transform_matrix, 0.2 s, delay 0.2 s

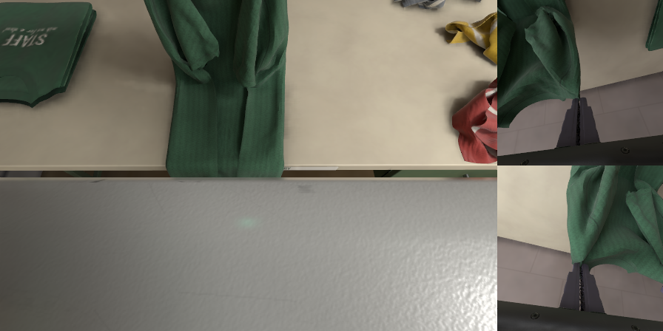R 623 -22 1129, 71 13 -69, -18 98 0, 3. L 624 176 1128, 70 -12 -70, 17 99 0, 2. Base. Head 0 66. Camera 131 0 1300, 41 0 -91, 0 -100 0
right matrix: -0.680 -0.176 0.711 0.623 -0.121 0.984 0.127 -0.022 -0.723 0.000 -0.691 1.129; gripper: 0.003
left matrix: -0.689 0.171 0.704 0.624 0.122 0.985 -0.120 0.176 -0.714 0.004 -0.700 1.128; gripper: 0.002
base: 0.000 0.000 0.000
head: 0.000 1.151

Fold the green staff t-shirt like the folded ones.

right matrix: -0.680 -0.176 0.712 0.621 -0.122 0.984 0.128 -0.022 -0.723 0.000 -0.690 1.130; gripper: 0.005
left matrix: -0.688 0.171 0.706 0.622 0.122 0.985 -0.120 0.176 -0.716 0.004 -0.698 1.130; gripper: 0.004
